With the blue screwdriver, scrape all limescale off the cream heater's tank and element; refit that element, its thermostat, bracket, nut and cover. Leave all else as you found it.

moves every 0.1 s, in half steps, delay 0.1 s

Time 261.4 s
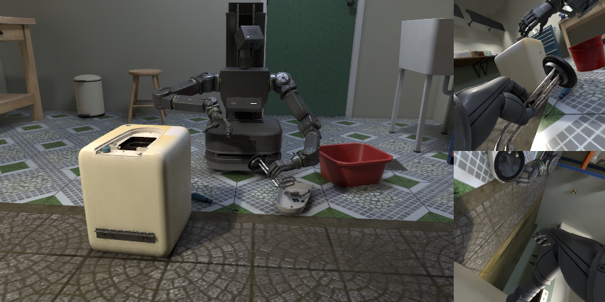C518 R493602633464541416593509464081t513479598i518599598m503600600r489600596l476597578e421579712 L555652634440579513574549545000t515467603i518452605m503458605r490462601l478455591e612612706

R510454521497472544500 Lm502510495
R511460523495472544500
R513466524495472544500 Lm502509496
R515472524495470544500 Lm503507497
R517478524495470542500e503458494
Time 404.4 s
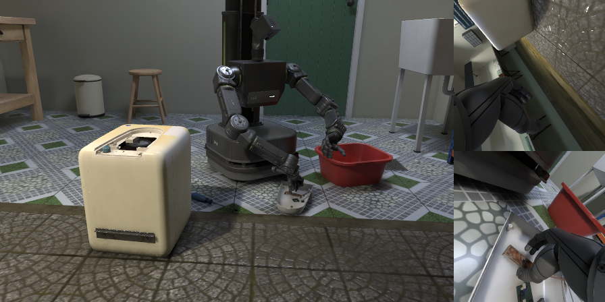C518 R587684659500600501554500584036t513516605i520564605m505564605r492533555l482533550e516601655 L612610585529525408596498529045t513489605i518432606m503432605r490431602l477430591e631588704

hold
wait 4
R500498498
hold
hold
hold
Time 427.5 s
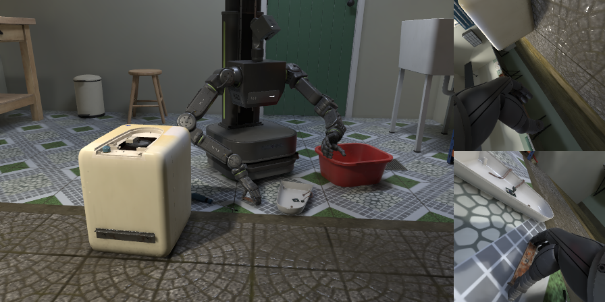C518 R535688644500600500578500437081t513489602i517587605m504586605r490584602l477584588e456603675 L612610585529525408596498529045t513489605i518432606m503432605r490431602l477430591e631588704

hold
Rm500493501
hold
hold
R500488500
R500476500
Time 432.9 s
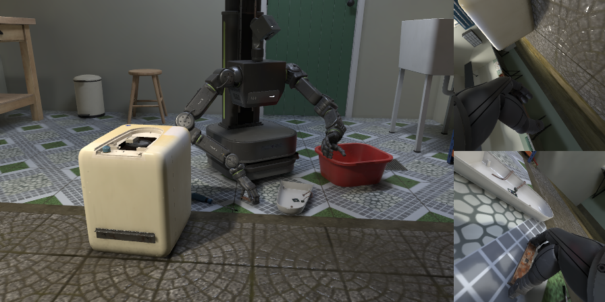C518 R533688645502600499579498438081t513490603i518587605m504585605r490579602l477579590e454602677 L612610585529525408596498529045t513489605i518432606m503432605r490431602l477430591e631588704

Rt501515503i500495501
Rt501519504i500494502m500494501
hold
Rt500517504
Ri500493502m500493500
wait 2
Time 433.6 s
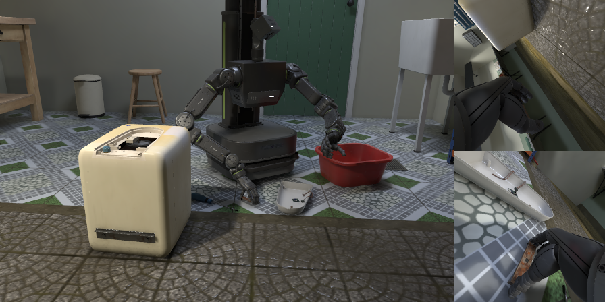C518 R533688645501600499579499438081t513490603i518587605m504586605r490579602l477579590e454602677 L612610585529525408596498529045t513489605i518432606m503432605r490431602l477430591e631588704

R500494500
R500486500
R500480500
R500478500
R500482500
Ri500494501m500494500
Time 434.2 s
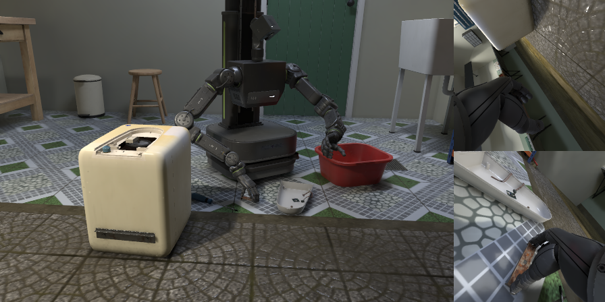C518 R533685645501600499579499438073t512498606i518584606m504583605r490579602l477579590e453601676 L612610585529525408596498529045t513489605i518432606m503432605r490431602l477430591e631588704

Ri500496501m500496500
Rt500503500i500498500
Rt500499500i500499500r500499500l500499500
Rt500497499i500500499m500498500
Rt500495499i500503499m499500500
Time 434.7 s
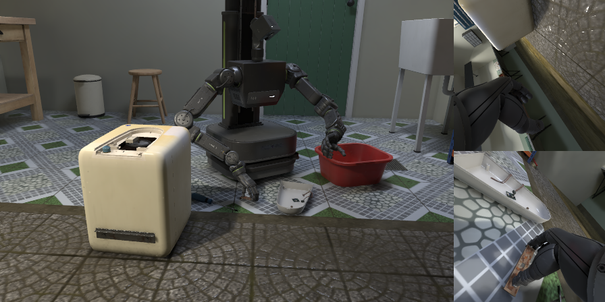C518 R533685645501600499579499438064t513502606i518579607m504579605r490578602l477578590e453600676 L612610585529525408596498529045t513489605i518432606m503432605r490431602l477430591e631588704

Rt500495499i500505499m500501500
Rm500505500r500507500l500506497
Rt500495499i500505498m500506500r500506500
Ri500503499r500506500
R500496500
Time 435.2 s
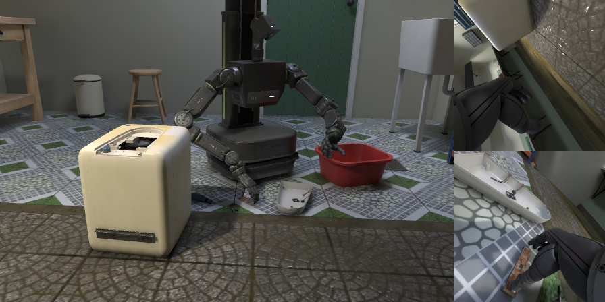C518 R533685645501600499579498438075t513496605i517582606m503584605r490583602l477583588e453600676 L612610585529525408596498529045t513489605i518432606m503432605r490431602l477430591e631588704

R502474500l500501500
R506450499l500501500
R525428491500504500500
R548418483500508500500
R576428473500512500500
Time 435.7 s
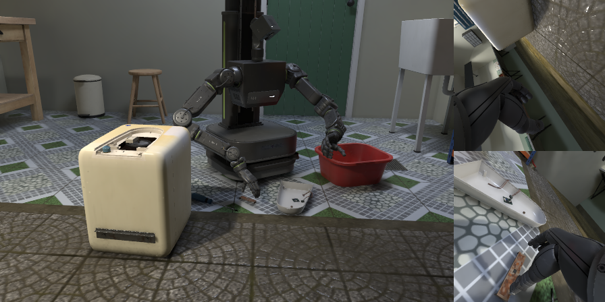C518 R535678644501600499578498438077t512494605i517582607m503585605r490585602l476585587e451598675 L612610585529525408596498529045t513489605i518432606m503432605r490431602l477430591e631588704

R599444465500514500500e566532465
R613462459500516502500
R620472457500518502500
R592482468
R556488482500508500500
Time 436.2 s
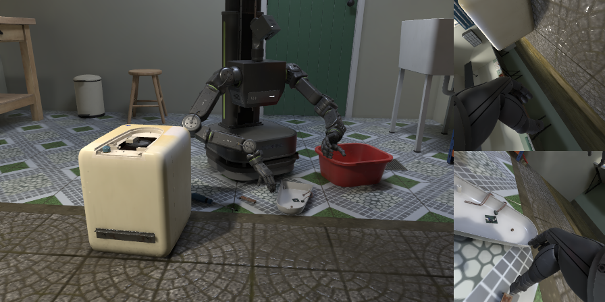C518 R554669637500600499571499430077t512494605i517582606m503585605r490585602l477585587e463604669 L612610585529525408596498529045t513489605i518432606m503432605r490431602l477430591e631588704

R525494493
hold
hold
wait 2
Ri499503499m500496500
Rt500498500i498504499m500477495r500486500l500494503
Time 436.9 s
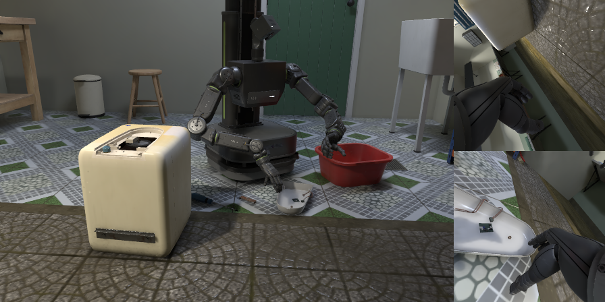C518 R559668636500600499570499428077t512494605i517582606m503585605r490585602l477585587e470607668 L612610585529525408596498529045t513489605i518432606m503432605r490431602l477430591e631588704

Rt500497499i496506498m501458478r500462489l502474504
Rt500496499i496506498m502458465r501452468l506452490
Rm501474463r502464457l506453466
Rm500491477l502474461
Rm501498491l500495472
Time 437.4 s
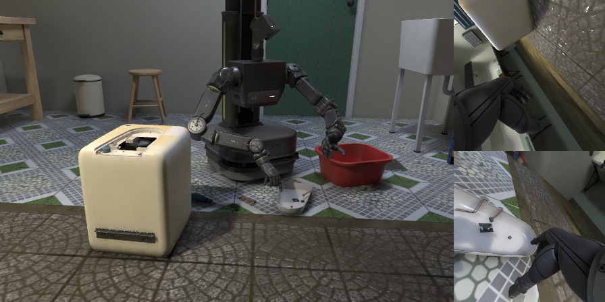C518 R559668636500600499570499428060t512490603i513588604m505537568r491534567l482532570e470607668 L612610585529525408596498529045t513489605i518432606m503432605r490431602l477430591e631588704

Rm500500497r500500497l500501491
R504500498t500502501i500497501r500500496l501501496
R529506489500506500500t500507501i500492500
R563512477500510500500t500510498i500488494
R590518468500514500500t500512494i500488490l500500499
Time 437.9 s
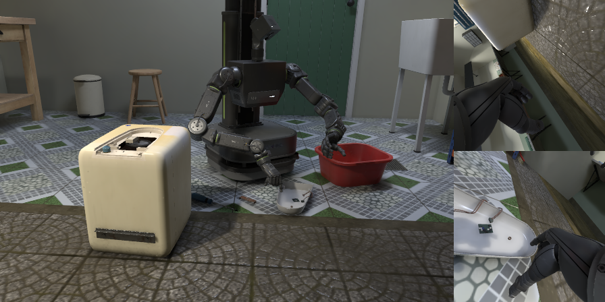C518 R561668635501600499569499428054t512493604i513582605m505537563r491534556l482533551e471607668 L612610585529525408596498529045t513489605i518432606m503432605r490431602l477430591e631588704

R601522463500516502500i500490487
R592534468500514502500i501490491
R575548474500512500500i501490495
R550544484t499495491i501490499
Rt499500487i500495500
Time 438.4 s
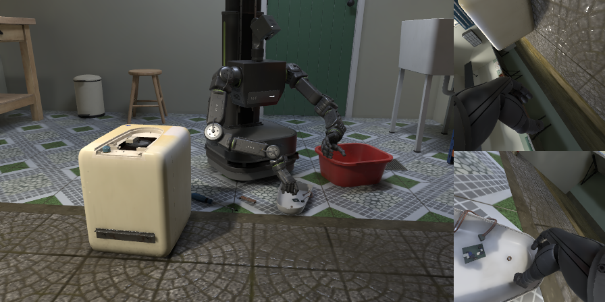C518 R577675629500600500562500422031t513507602i514564591m505537563r491533556l482533550e490614667 L612610585529525408596498529045t513489605i518432606m503432605r490431602l477430591e631588704

Rt500507490i500495500
Rt501511494i501496500
Rt501511497
Rt501511499
Rt500504499i501495498m500500499
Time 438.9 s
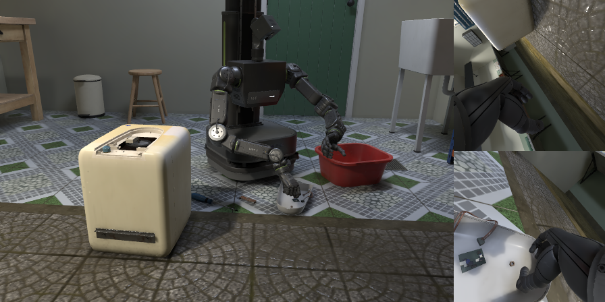C518 R580677628500600500561500421018t514516591i515557591m505537563r491533556l482533550e495615668 L612610585529525408596498529045t513489605i518432606m503432605r490431602l477430591e631588704

Rt500499500i500499500m501500500
Rt500501500
Rt500503500
Rt501504500
Rt501508497i501492496m499500499r500500499l500500499
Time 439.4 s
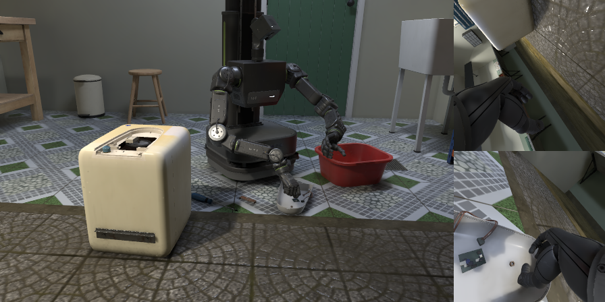C518 R580677628500600500561500421012t514521590i515555591m506537562r491533555l482533550e495615668 L612610585529525408596498529045t513489605i518432606m503432605r490431602l477430591e631588704

Rt501501500i499500500m499500500r500501500l501500500
hold
Ri499505502r500500501l500500501
hold
hold
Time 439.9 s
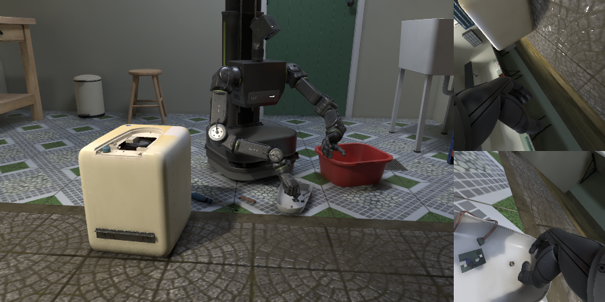C518 R580677628500600500561500421011t515523590i514556591m505537562r492534556l482533550e495615668 L612610585529525408596498529045t513489605i518432606m503432605r490431602l477430591e631588704

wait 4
R500510500500514502500
R502520502500526502500
R502528504500536500500
R502532504500540500500e535520528
R502536502500536500500
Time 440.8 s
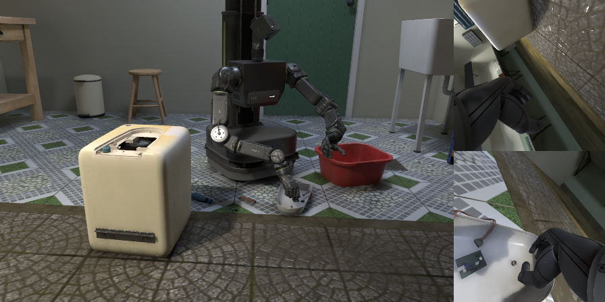C518 R580680629500600500551500414011t515523590i514556591m505537562r492534556l482533550e497617671 L612610585529525408596498529045t513489605i518432606m503432605r490431602l477430591e631588704

R502540502498528500500
R500542500498518502500
R500542502
R500536500
R500528502
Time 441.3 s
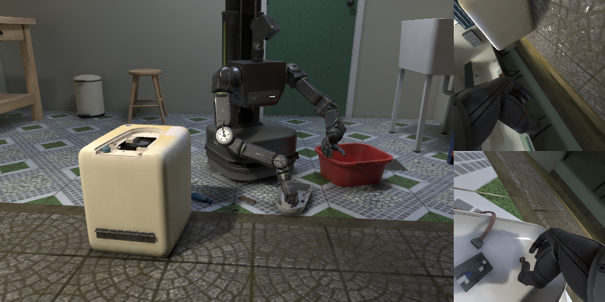C518 R580688629499600500537500407011t515523590i514556591m505537562r492534556l482533550e504619675 L612610585529525408596498529045t513489605i518432606m503432605r490431602l477430591e631588704

hold
R500508500
R500502500
hold
hold
hold
Ri500500501
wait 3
Rt500505500i501495500
hold
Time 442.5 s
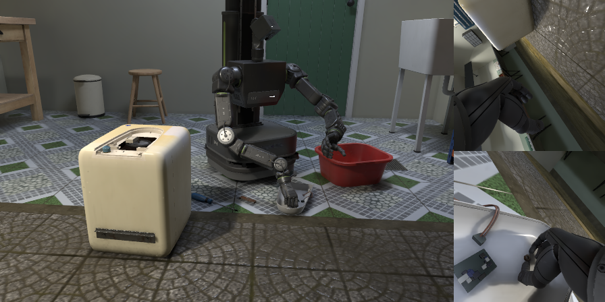C518 R580691629499600500537500407011t515523590i515556591m505537562r492534556l482533550e505620676 L612610585529525408596498529045t513489605i518432606m503432605r490431602l477430591e631588704

hold
Ri500495500
hold
Rt500501500i500496500
Rt500502500i501496500
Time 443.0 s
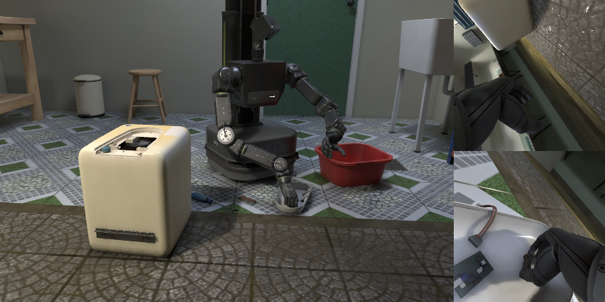C518 R580691629499600500537500407003t515528590i515549591m505536562r492534556l482533550e505620676 L612610585529525408596498529045t513489605i518432606m503432605r490431602l477430591e631588704

Rt500499500i500499500r500500499
Rt500502498i500498498m500500498r500500498l501500498
Ri500498498m500500497r500500497
Rt500504498i500497499
Rt500501500i500498500m500500497r500500497l500500498
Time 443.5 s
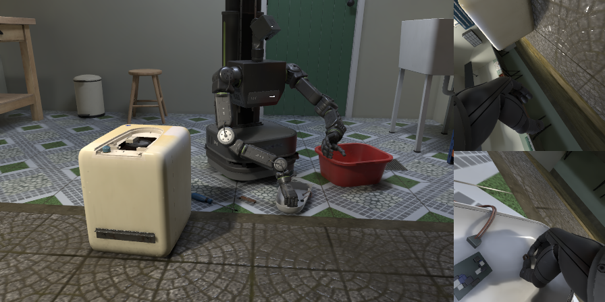C518 R580691629499600500537500407000t515529589i516547590m505537561r492534554l482533549e505620676 L612610585529525408596498529045t513489605i518432606m503432605r490431602l477430591e631588704

Rl500500498
Rt500501501m500500498
Ri500499500r500501499l500501499
Rt500503501i500498501m500500505r500500504l500500503
Rt500504501i500497501
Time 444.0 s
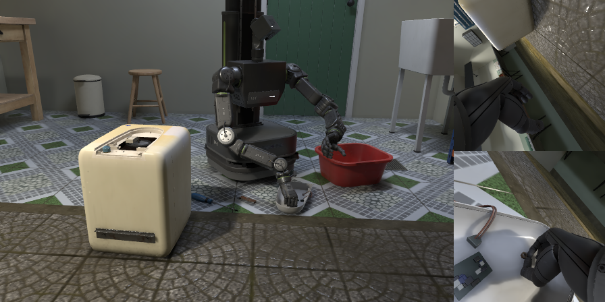C518 R580691629499600500537500407000t515531590i516545590m505537557r492534551l482533547e505620676 L612610585529525408596498529045t513489605i518432606m503432605r490431602l477430591e631588704

R500496500t500504501i500498501
R500492500t500504500
R500486500t500502499i500498499
R500480500t501504497i501495497m500500498r500500498l500500499
R500472500t501504497m500500497l501500498
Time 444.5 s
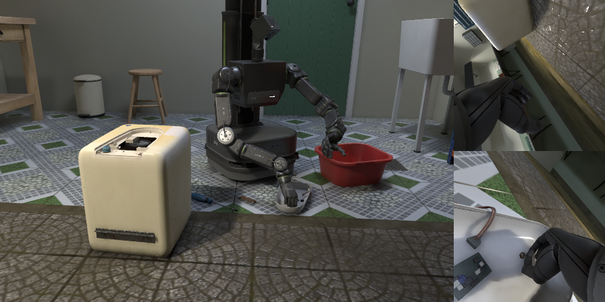C518 R580690629499600500537500407000t515534591i516544592m505536562r492533556l482533550e505620676 L612610585529525408596498529045t513489605i518432606m503432605r490431602l477430591e631588704

R500468500r500500497
R500474500m500500497l501500498
Rm500500497r500500498l500500498
Rr500500498l500500498
Rt500502499i500498499m500500497r500500498l500500498
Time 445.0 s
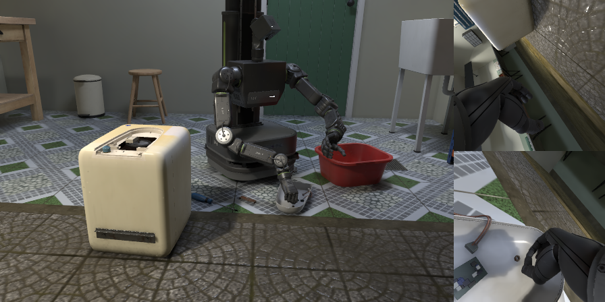C518 R580686629499600500537500407000t515534590i516542591m505536558r492533552l482533547e503619675 L612610585529525408596498529045t513489605i518432606m503432605r490431602l477430591e631588704

Rm500501498r500501498l500501499
Rm500501499r500501499
Rm500500501
Rr500501500
Rt500502499
hold
R502500502498494500500t500500499i500500499m500500501r500500501l500499501
R506500505496482498500t500496500i499506500m500500502r500500502l501499502
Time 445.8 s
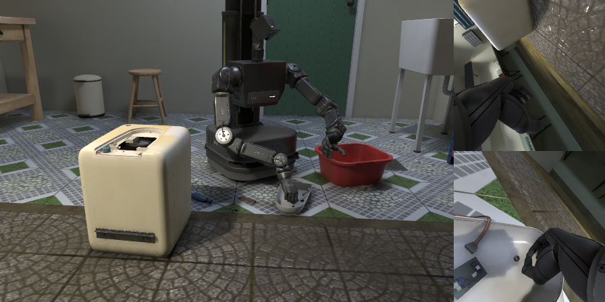C518 R580686629499600500537500407000t514534590i516543591m505537557r492535550l482534545e503619675 L612610585529525408596498529045t513489605i518432606m503432605r490431602l477430591e631588704

R507502505493472495500t500490501i499512500m500500504r500498503l500499503
R511502505491466493500t500489501i498513501m500500504r500498503l500499503
R509502505493468493500t500492500m500500504l500499502
Rr500500502l500500502
Ri500501500
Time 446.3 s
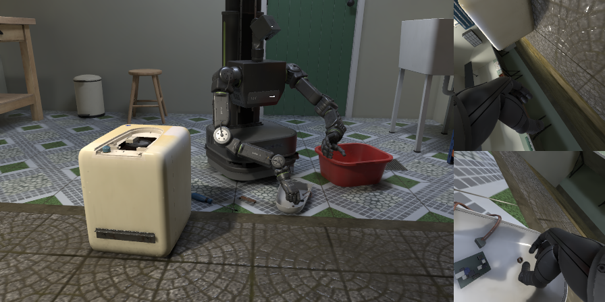C518 R582686629503600495553495415011t514523591i514556592m505536562r492533554l482532549e500619674 L612610585529525408596498529045t513489605i518432606m503432605r490431602l477430591e631588704

hold
Rt500501500i500499500r500501501
hold
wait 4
R500512500
R500526502
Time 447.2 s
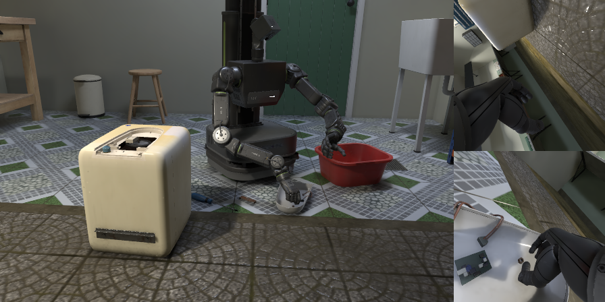C518 R582686630504600495555494417011t514523590i514556592m505536562r492534556l482533550e500619673 L612610585529525408596498529045t513489605i518432606m503432605r490431602l477430591e631588704

R500532502
R500530502
hold
R500510500
hold
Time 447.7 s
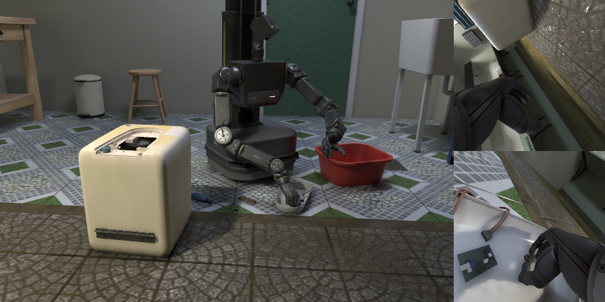C518 R582691630504600495555494417010t514523590i514556592m505536562r492534556l482533550e502619675 L612610585529525408596498529045t513489605i518432606m503432605r490431602l477430591e631588704

Rt500499501
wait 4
Ri500499500
hold
hold
Rt501504501i501495500
hold
Ri500495500
Ri500495500
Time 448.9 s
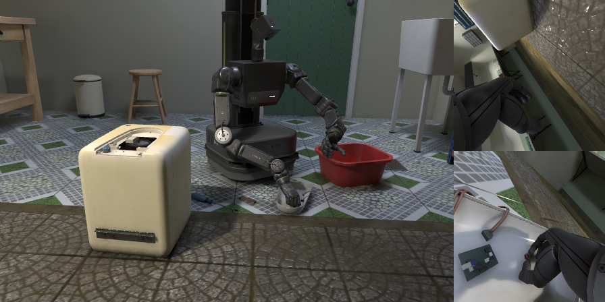C518 R582691630504600495555494417006t514526590i515552592m505536562r492534556l482533550e502619675 L612610585529525408596498529045t513489605i518432606m503432605r490431602l477430591e631588704

Ri500495500
Rt500502500i501495500
Ri501495500
Rt500499500i500499500
Rt500502499i500498498m500500498r500500498l500500498
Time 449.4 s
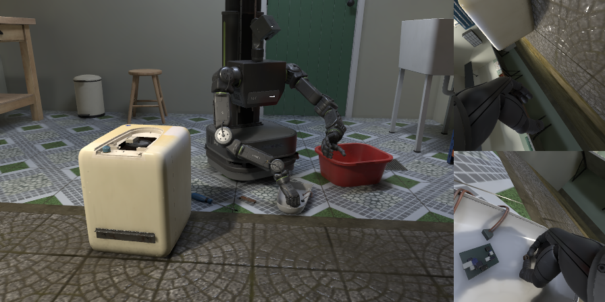C518 R582691630504600495555494417002t515527590i516547592m505536562r492534556l482533550e502619675 L612610585529525408596498529045t513489605i518432606m503432605r490431602l477430591e631588704

Rm500500497l501500498
Rt500504499i500496499r500500497
Rm500500497l501500498
hold
Rm500500497r500500498l500500498
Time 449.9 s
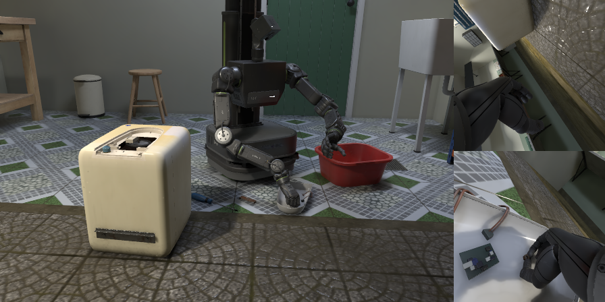C518 R582691630504600495555494417001t515528589i516546591m505537559r492534553l483533548e502619675 L612610585529525408596498529045t513489605i518432606m503432605r490431602l477430591e631588704

hold
hold
Rm500500498r500500498l500501498
hold
hold
